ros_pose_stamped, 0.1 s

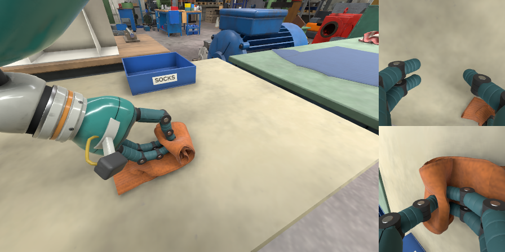R 366 -85 38, 5 -72 -69, -5 69 -72, 4, tips 0 -10 143, 12 10 145, -12 11 145. L 458 165 100, 0 0 -100, 44 -90 0, 54, tips 0 36 145, 12 -35 147, -12 -35 147. Base. Head -28 42. Camera 182 -39 243, 66 -35 -67, -47 -88 0
right_pose: {position: {x: 0.3660, y: -0.0845, z: 0.0377}, orientation: {x: -0.033, y: 0.919, z: -0.392, w: 0.012}}
right_gripper: {position: 0.0039}
right_thumb: {thumb_x: 0.0000, thumb_y: -0.0102, thumb_z: 0.1429}
right_index: {index_x: 0.0115, index_y: 0.0104, index_z: 0.1447}
right_middle: {middle_x: -0.0115, middle_y: 0.0113, middle_z: 0.1449}
left_pose: {position: {x: 0.4581, y: 0.1652, z: 0.1003}, orientation: {x: -0.974, y: -0.227, z: 0.001, w: 0.002}}
left_gripper: {position: 0.0545}
left_thumb: {thumb_x: 0.0000, thumb_y: 0.0364, thumb_z: 0.1453}
left_index: {index_x: 0.0115, index_y: -0.0350, index_z: 0.1466}
left_middle: {middle_x: -0.0115, middle_y: -0.0352, middle_z: 0.1467}
base: {forward: 0.0000, left: 0.0000, turn_left: 0.000}
head: {pan: -0.488, tilt: 0.734}

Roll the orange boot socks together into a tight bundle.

right_pose: {position: {x: 0.3663, y: -0.0817, z: 0.0366}, orientation: {x: -0.034, y: 0.917, z: -0.396, w: 0.014}}
right_gripper: {position: 0.0000}
right_thumb: {thumb_x: 0.0000, thumb_y: 0.0134, thumb_z: 0.1293}
right_index: {index_x: 0.0115, index_y: -0.0081, index_z: 0.1352}
right_middle: {middle_x: -0.0115, middle_y: -0.0079, middle_z: 0.1353}
left_pose: {position: {x: 0.4584, y: 0.1652, z: 0.1002}, orientation: {x: -0.974, y: -0.227, z: 0.001, w: 0.002}}
left_thumb: {thumb_x: 0.0000, thumb_y: 0.0366, thumb_z: 0.1452}
left_index: {index_x: 0.0115, index_y: -0.0347, index_z: 0.1466}
left_middle: {middle_x: -0.0115, middle_y: -0.0349, middle_z: 0.1466}
base: {forward: 0.0001, left: 0.0000, turn_left: 0.000}
